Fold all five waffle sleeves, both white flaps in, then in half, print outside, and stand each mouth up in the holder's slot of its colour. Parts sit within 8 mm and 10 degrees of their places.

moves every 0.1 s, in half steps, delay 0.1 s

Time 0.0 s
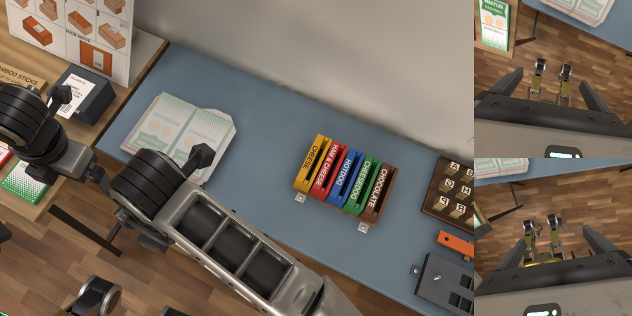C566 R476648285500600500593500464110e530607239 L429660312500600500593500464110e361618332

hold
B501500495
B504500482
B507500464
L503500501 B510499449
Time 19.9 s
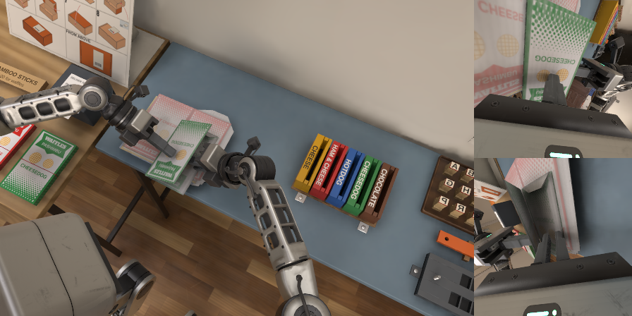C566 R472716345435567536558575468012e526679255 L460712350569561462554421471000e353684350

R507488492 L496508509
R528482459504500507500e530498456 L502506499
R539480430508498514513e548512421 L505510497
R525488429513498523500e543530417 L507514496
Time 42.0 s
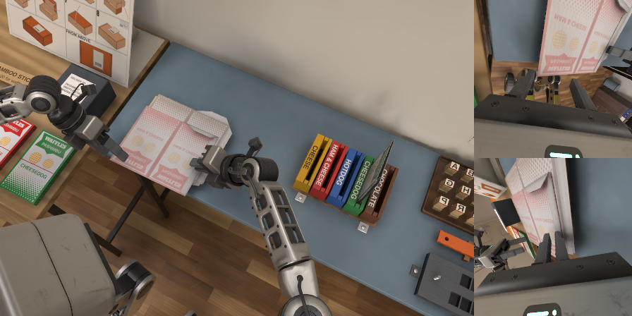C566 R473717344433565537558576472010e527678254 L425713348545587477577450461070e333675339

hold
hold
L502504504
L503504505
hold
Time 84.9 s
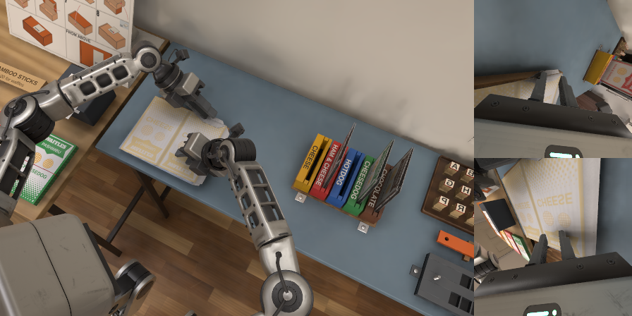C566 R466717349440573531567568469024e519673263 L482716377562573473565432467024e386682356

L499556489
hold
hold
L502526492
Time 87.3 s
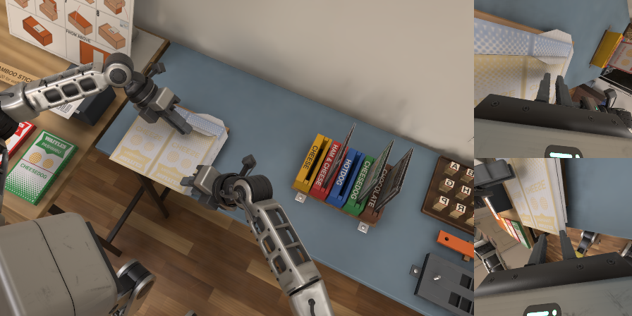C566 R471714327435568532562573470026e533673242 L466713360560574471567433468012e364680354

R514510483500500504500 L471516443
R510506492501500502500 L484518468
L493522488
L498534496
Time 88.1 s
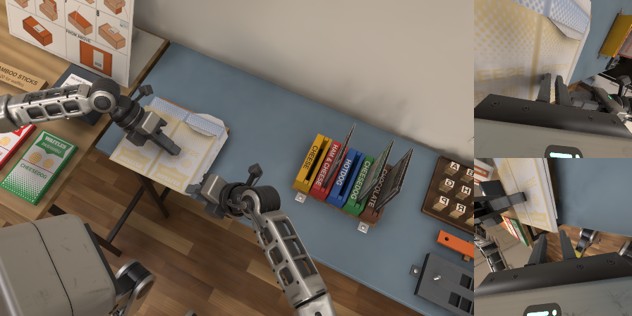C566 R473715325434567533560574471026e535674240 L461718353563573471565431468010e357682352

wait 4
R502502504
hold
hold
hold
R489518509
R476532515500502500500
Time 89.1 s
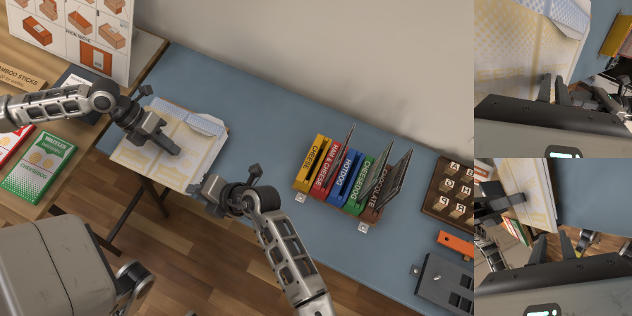C566 R473715325434567533560574471026e534675240 L461718353563572472565431468010e357682352

R475526516
R482512512
R490500508
R496492505
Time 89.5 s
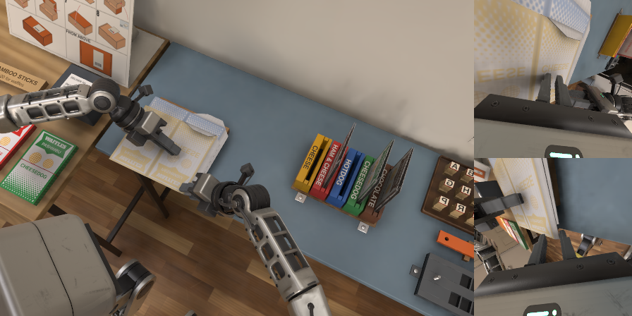C566 R468719328434567533560574470026e533676244 L461718353563572472565431468010e357682352

R497484504
R498484505e499484503
R500486509
R504490516
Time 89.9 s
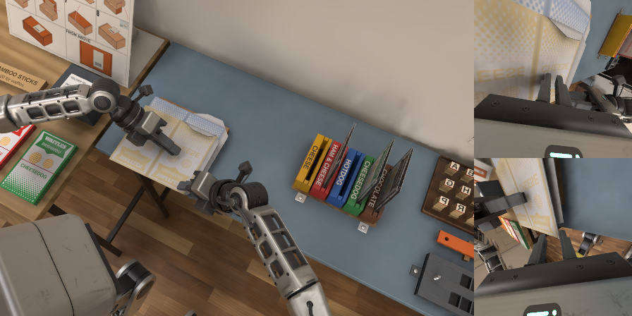C566 R468716328434567533560574470026e533674244 L461718353563572471565431468010e357682352

R510494531
R515496544
R520498553
R522498556501500502495
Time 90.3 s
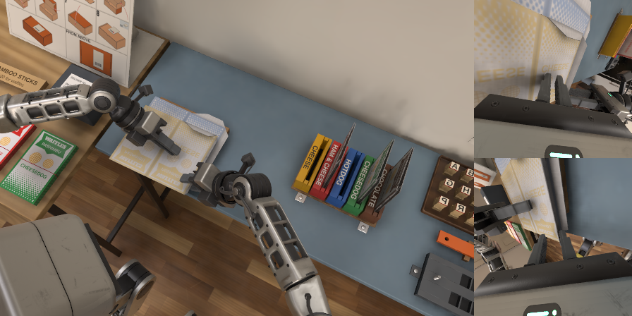C566 R471715334434568533561574470026e530675249 L461718353563573472565431468010e357682352

R518500549
R510504538501502502491
R500506525
R493508516500502500495
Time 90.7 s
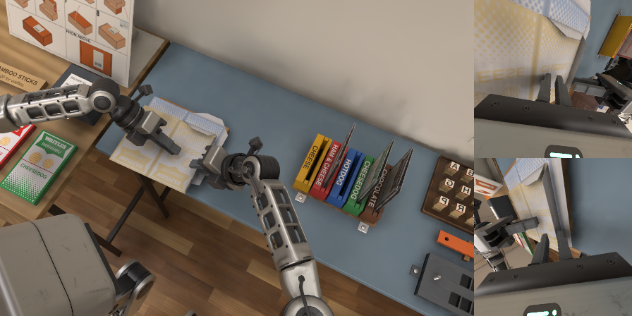C566 R474715343434567533560574470018e526676255 L461718353563573472565431468010e357682352

R488510511
R486514508500500500500
R492526502
R495538496 L499534494
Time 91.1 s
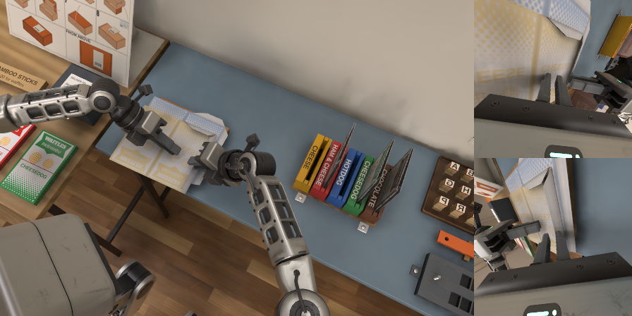C566 R472716344434567533560574470012e525677256 L461718353563573472565431468010e357682352

R498544492 L500518496
R499548489 L499498498
L487482505
L471472509500502504521
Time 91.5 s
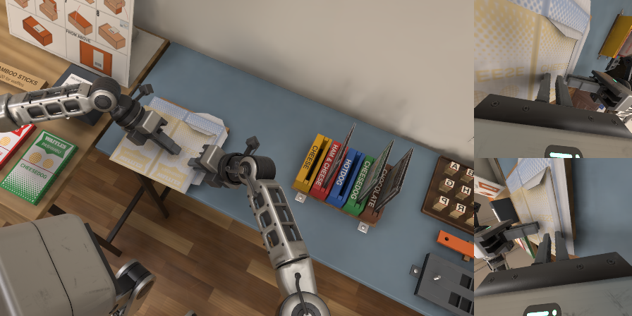C566 R472717344433565536559576472010e526679255 L461717352561574471567433468012e357681352

R497546490 L449470503502502508500
L431478488506502515530
L419484481508500518500
L412490482508500518516
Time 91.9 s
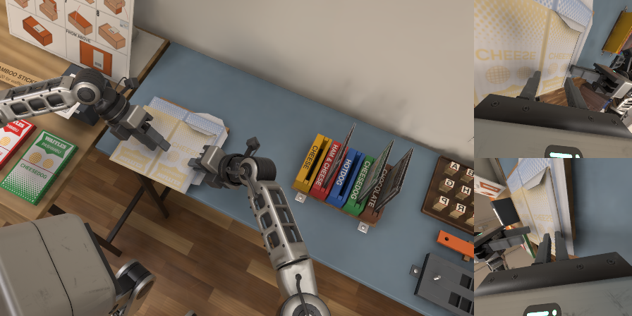C566 R472717344433565536559576472010e526679255 L449711351555579473571439465054e347677349

L409498484507502517500
L412506489506502515500
L428518498503500510500
L451526506
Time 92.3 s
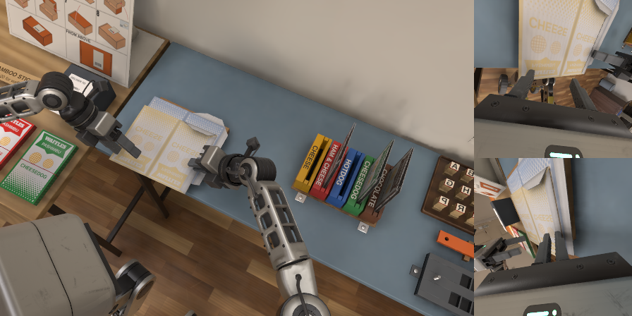C566 R472717344433565536559576472010e526679255 L429711348546586478577449462070e335675341

L476522506
hold
hold
hold
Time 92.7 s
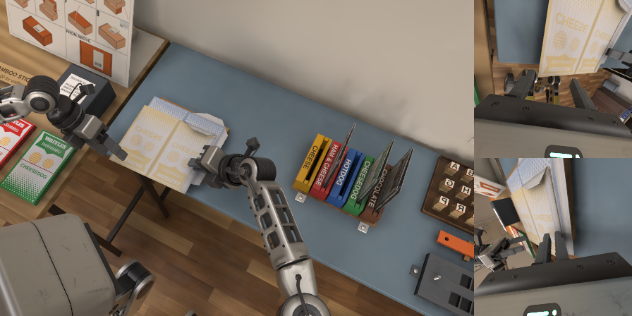C566 R472717344433565536558576472010e526679254 L425714349545587478578450462070e332674339

R498538492 L506516499
R497532495 L513530495500498500500
L518528492
L517516493
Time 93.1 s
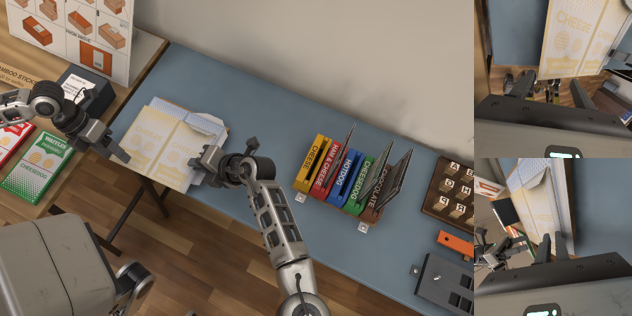C566 R472717344433565535559576471011e526679255 L427718348545587478578450462070e333675340

L511500496
L506486499
L504472500497500495500
L508462498494500489500
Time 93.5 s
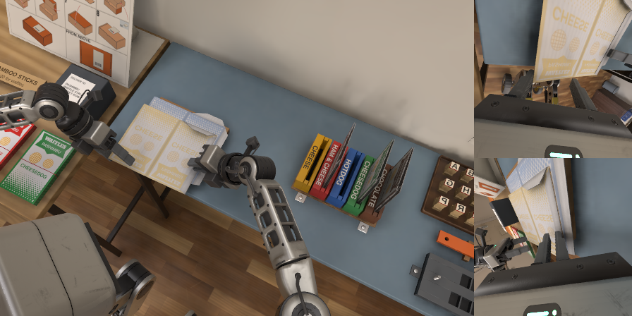C566 R472717344433565535559576471011e526678255 L429715347546586478577449463070e334675340

L516444496492500486500
L525428491491500484500
Re497508504 L538426486492500486500e517486514
L549432482493500488492
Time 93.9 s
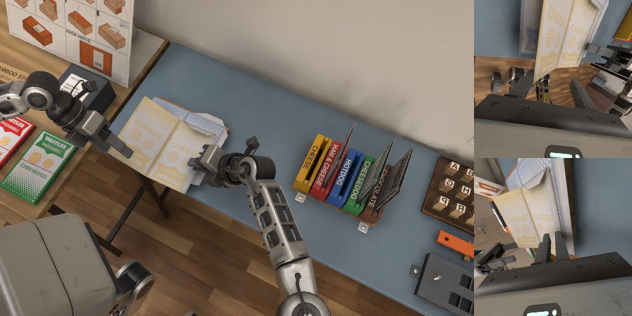C566 R472717344433565535559576471011e526678255 L434701345555579473571439466070e335673341

L556446478493500488500
L557464475492500486488
L561482473493500483500
L562498472493500483488
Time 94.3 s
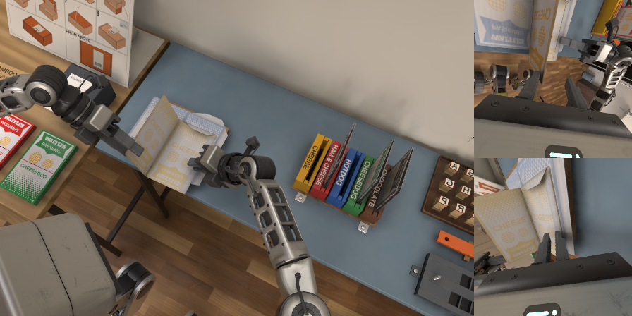C566 R472717344433565535559576471011e526678255 L446692339563572470565430469050e343673346

L562514475492500486500
L560528476492500486488
L557540482493500488500
L549546494497500490491
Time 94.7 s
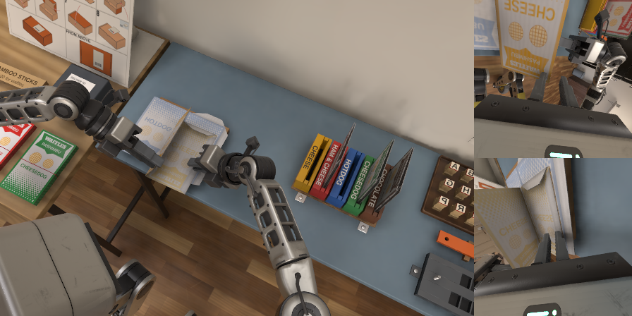C566 R472717344433565535559576471011e526678255 L459697333569563466557423473026e350676350

L529554520
L508560544499500498492
L492554564
R498530496 L484542570500500500492
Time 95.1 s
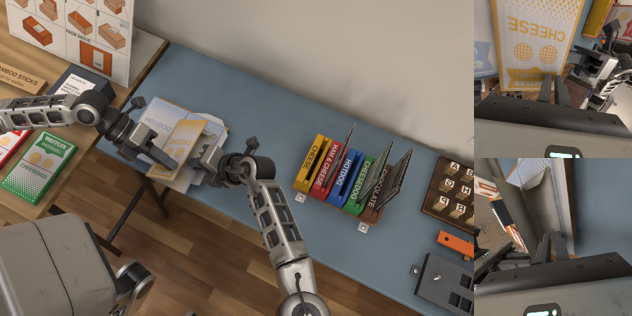C566 R472717344433565535559576471011e526678255 L462708341571561465555421473008e352681350

R496516500 L481534561e491502496
R494500506 L484528545
R498492505 L491516525
R509488495500498500500
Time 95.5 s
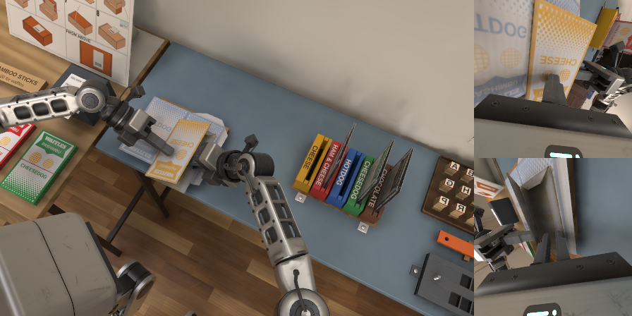C566 R471716345434567533560574470013e525677257 L459714351571561465555421473000e350681350

R529482461504498507500e530498458 L502504499
R542482431506498515512e550508425 L504508498e503502501
R529486432511498524500 L507514496
R501496447514498529513 L507520496
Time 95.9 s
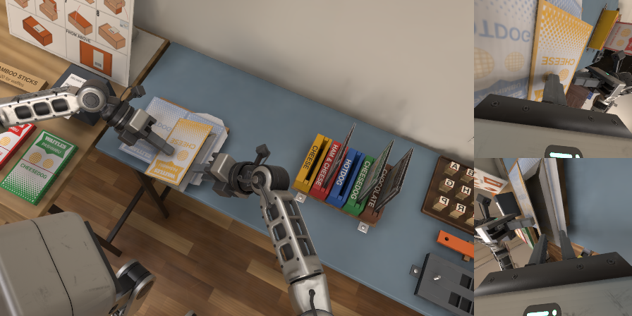C566 R477713334427558536552581475025e533680244 L459716351571562466555421473000e351682350

R481498458515498531500 L503528496
R475504463514500533513 L498542496
R473508481514500533500 L495542496
R477512495515500531500e485576481 L494548497
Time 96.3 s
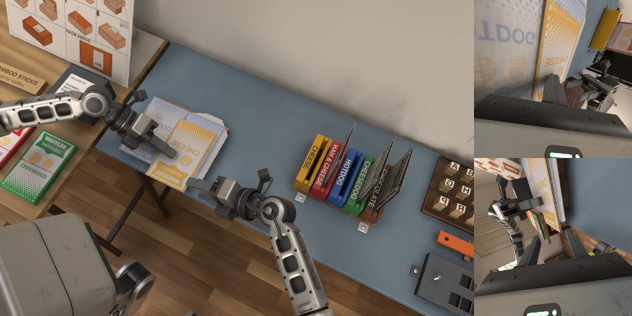C566 R472713326416535541532594485051e534692234 L460718350573560466553420473000e351683349

R488510502509500520500e484556493
hold
hold
R499502503 L494546494
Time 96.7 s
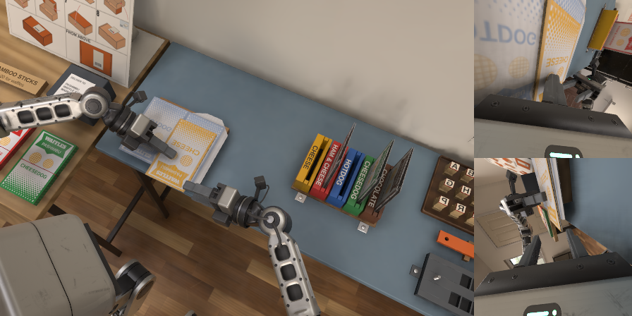C566 R471714326413526542523597489051e532699233 L460718350574558466551419473000e350684349

hold
R497502504 L495544496
R481508515e489516513 L496530497
R462512526500502500500e481524524 L496516497
R457514526 L499504498
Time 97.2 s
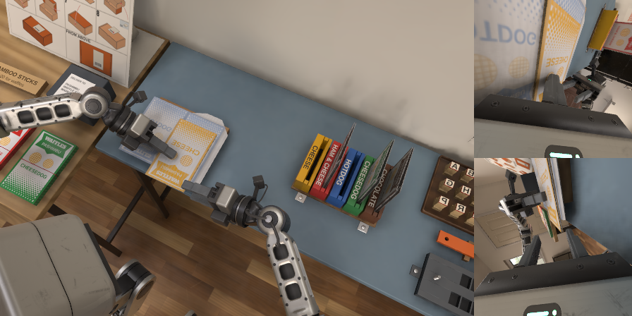C566 R468715328413526542523597489051e530702235 L460718350573559466552419473000e350683349

R465508519500502500460 L498490501499500507500
R479500512500502500460 L490472503
R491492505500500500470 L483460507
R498494501 L488470507
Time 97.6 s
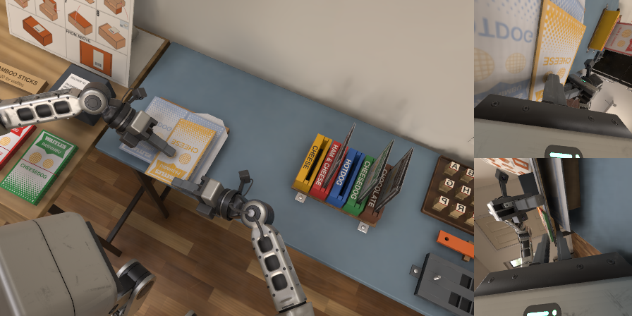C566 R461715332414525543523597489005e529703239 L458714351571561466555421474000e350681349

hold
hold
hold
hold
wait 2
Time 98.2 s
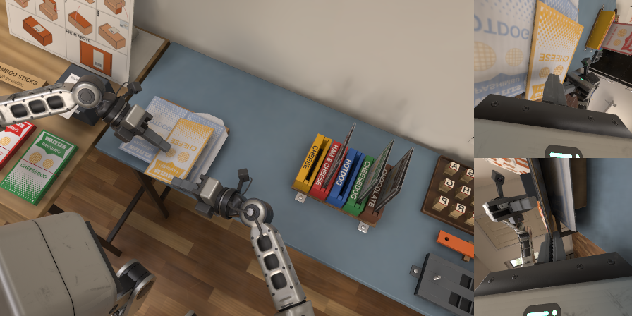C566 R461715332413525543523597489004e529703239 L457711352571561466555421473000e349681349

L501500497
hold
L500500500
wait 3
R502480499494508506500 L464482518
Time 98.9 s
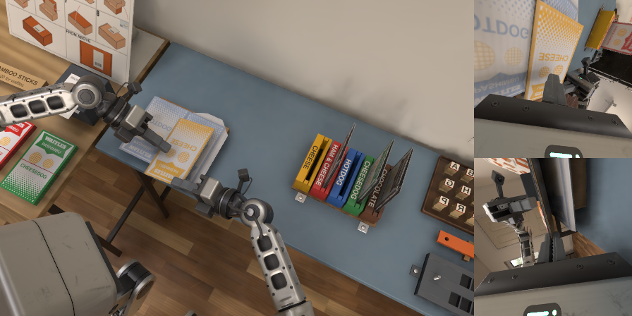C566 R461715332413525543523597489004e529703239 L457711351571561466555421473000e349681349

R505452497492518514500 L431464536500500500510
R517420498492528523500 L438464541501500502506
R533404498490536531500 L469476535502502504500
R547400499489538534500 L489484538502502504500
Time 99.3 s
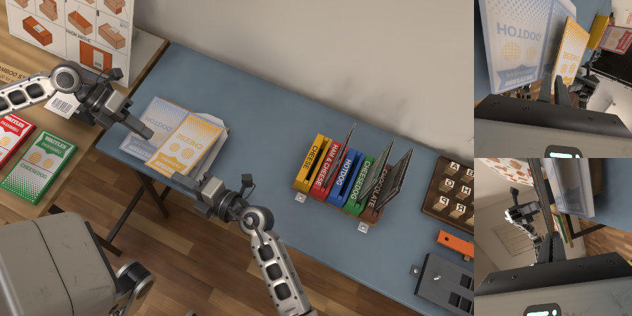C566 R465700331420516558504598479004e533698232 L446704359570562466556422473002e343678346

R556402501492538534500 L497488540502500504507
R566408504492540534500e524452452 L505494543500500504500
R573412503493540536500e522444453 L513496543503500505500
R578418505495540537500 L518500540503502505500e537494518
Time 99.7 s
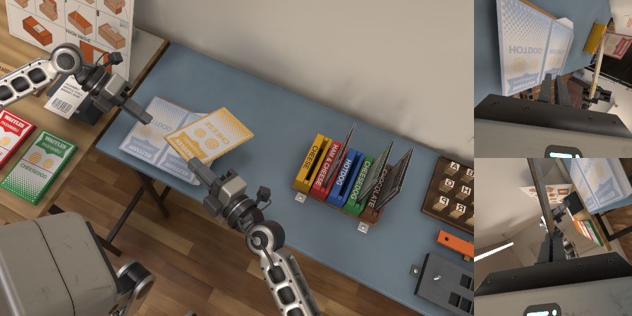C566 R479680332438502579473593477004e538688221 L447703368568565466558424472008e349678349

R584424506496540539500 L521502539502502504504
R588428506496538539500 L525504537502500504500
R588434506497538540500 L528506535502500504500
R591442507498538542500 L532506533502500504500
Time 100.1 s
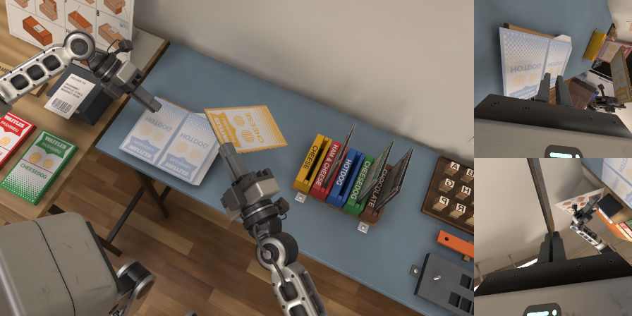C566 R498664333465489593441580487004e540675214 L452703376566567466560426470012e358678353

R591450507499536544500 L533508530502500504505
R591460507501536543500 L535510526503500505500
R588468506499536544500 L538512523
R584480508499534544500 L539514517502500504500
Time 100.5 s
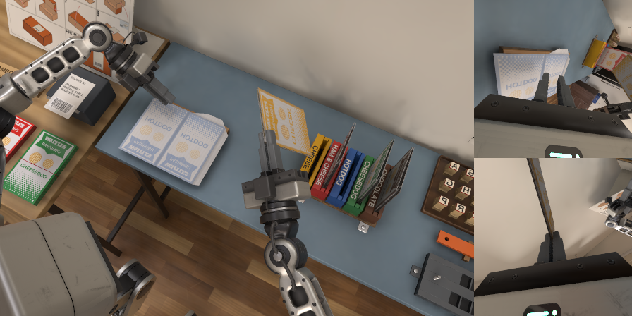C566 R517655334496483598417556506004e540667211 L460705382564570467562428469017e369678355

R580490508500532546500 L540514514502500504504
R574506509500532546500 L542514509504500503500
R569518510498532547500 L541514505504500503503
R563536511497532545500 L538512499502500504500
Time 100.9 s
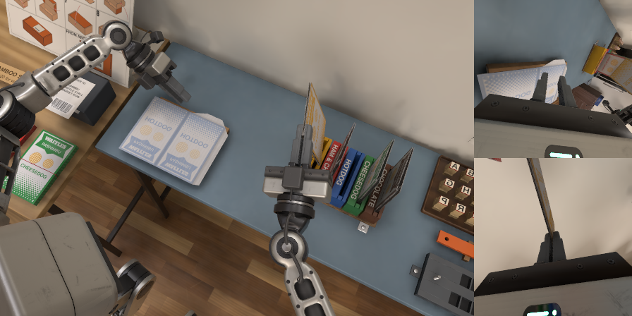C566 R534655336525487596407525527004e540666214 L469708384562572468564430467024e379678356

R553548509496532543500 L537512496503502505500
R539550508495526537500 L530510492
R522542506496518525500 L523508492502500504500
R509524504498510513500
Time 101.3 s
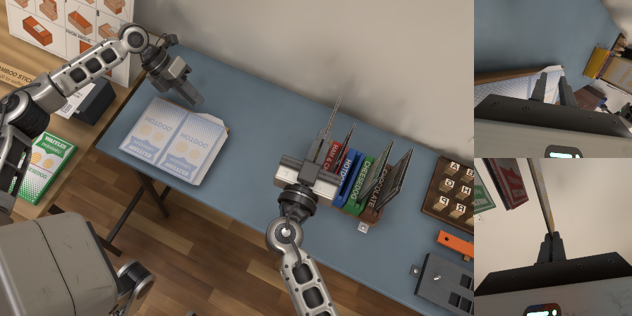C566 R542665337544499590410502544004e540668219 L475710383559574469566433466024e386678356

R504510503498504505500 L504500498500500500503
R500500500 L499500498500500500500
hold
hold
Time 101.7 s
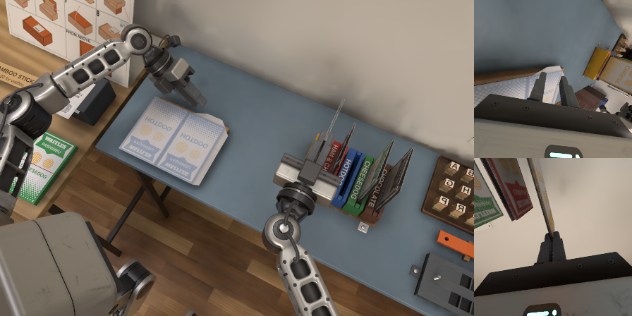C566 R543666338546500589411500546004e540668220 L476711382559574469566433466027e386678356

hold
hold
hold
R499498498
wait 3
R499508498504500498500
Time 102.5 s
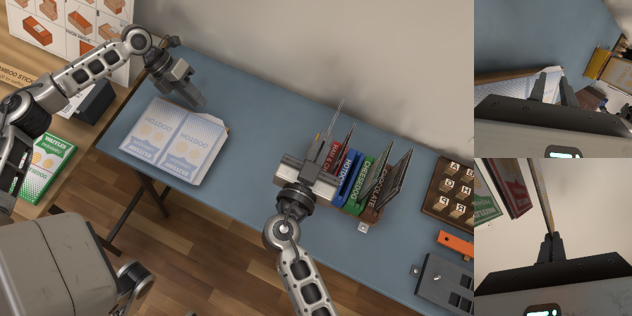C566 R543666337546500589411500546004e540668220 L476711382559574469566433466027e386678356

R498518496505500497500
R498528496
R499534498
R500542500
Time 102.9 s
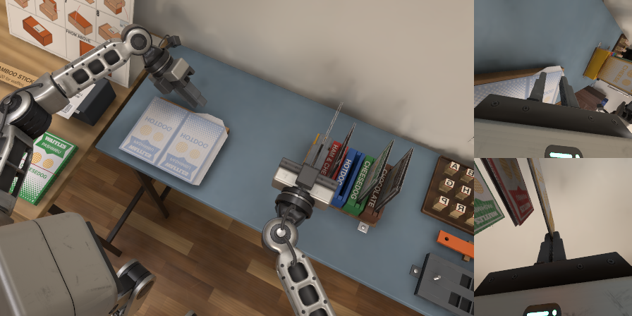C566 R542670337546498589411500546004e540672220 L476711382559574469566433466027e386678356

R500548500
R500544500
R500534500
R500520500
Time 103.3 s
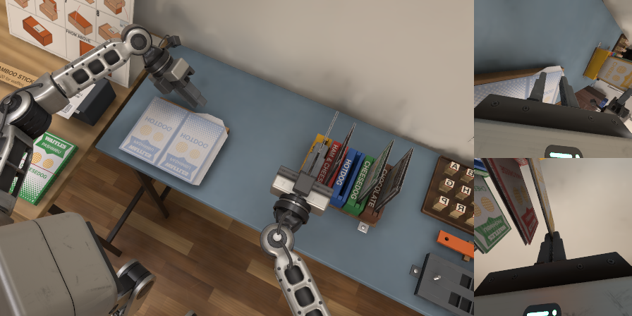C566 R542679337546498589411500546004e540677220 L476711382559574469566433466027e386678356

R500510500500500500518
hold
hold
hold
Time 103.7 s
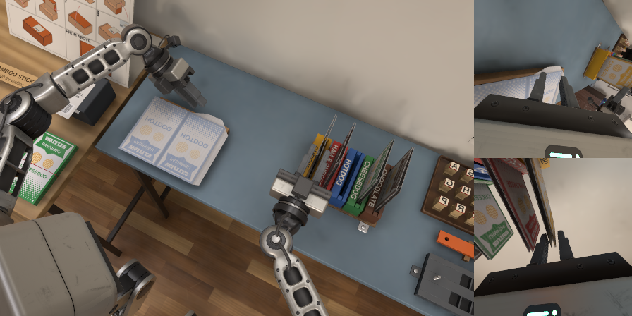C566 R542681337546498589411500546022e540677220 L476711382559574469566433466027e386678356

hold
hold
hold
hold
